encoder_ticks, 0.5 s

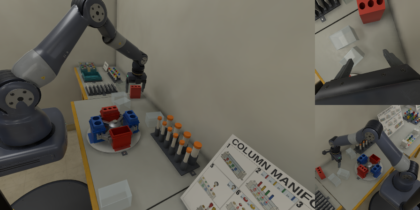R joints -20 52 67 11 56 112, 582 232 932, 2 18 -98, 99 -14 0, 92. Torso joints 540. Base. Camera 195 -583 1363, 50 70 -50, 85 -50 15
1818,2644,2807,2178,2690,3324,92,540,0,0,2048

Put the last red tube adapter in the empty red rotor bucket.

1764,2782,2573,2266,2712,3391,92,540,0,0,2048
